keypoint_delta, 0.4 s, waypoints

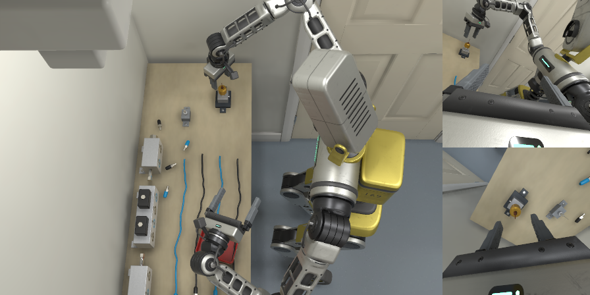R -73 1409 873, 0 100 0, -65 0 -76, 60. L -13 1245 382, 45 7 89, 83 -41 -38, 110. Base. Camera 1559, -5 92 40, 100 5 0

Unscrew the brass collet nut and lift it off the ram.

R500505500502500499500500500 L500500500 B500500500
